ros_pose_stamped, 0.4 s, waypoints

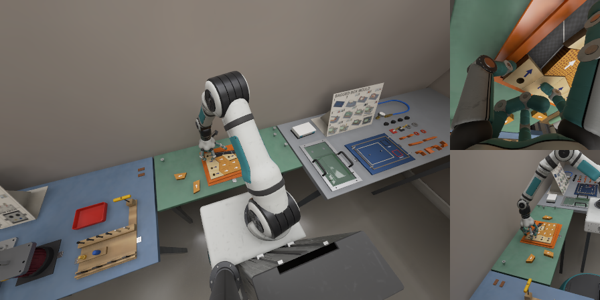R 533 110 41, -16 2 -99, -95 26 16, 59, tips 0 -37 147, 112 -37 129, 22 31 146, -22 31 147, 20 7 93. Base. Camera 11 166 867, 53 -17 -83, -30 -95 0
pose: {position: {x: 0.5333, y: 0.1100, z: 0.0407}, orientation: {x: 0.607, y: -0.791, z: -0.059, w: 0.059}}
gripper: {position: 0.0593}
thumb: {thumb_x: 0.0000, thumb_y: -0.0367, thumb_z: 0.1467}
index: {index_x: 0.1122, index_y: -0.0365, index_z: 0.1293}
middle: {middle_x: 0.0224, middle_y: 0.0311, middle_z: 0.1465}
ring: {ring_x: -0.0224, ring_y: 0.0305, ring_z: 0.1465}
little: {little_x: 0.0199, little_y: 0.0067, little_z: 0.0933}
base: {forward: 0.0000, left: 0.0000, turn_left: 0.000}

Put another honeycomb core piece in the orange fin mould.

pose: {position: {x: 0.5315, y: 0.0969, z: 0.0629}, orientation: {x: 0.534, y: -0.841, z: -0.052, w: 0.062}}
gripper: {position: 0.0596}
thumb: {thumb_x: 0.0000, thumb_y: -0.0367, thumb_z: 0.1466}
index: {index_x: 0.1115, index_y: -0.0359, index_z: 0.1291}
middle: {middle_x: 0.0226, middle_y: 0.0311, middle_z: 0.1465}
ring: {ring_x: -0.0225, ring_y: 0.0309, ring_z: 0.1466}
little: {little_x: 0.0200, little_y: 0.0067, little_z: 0.0932}
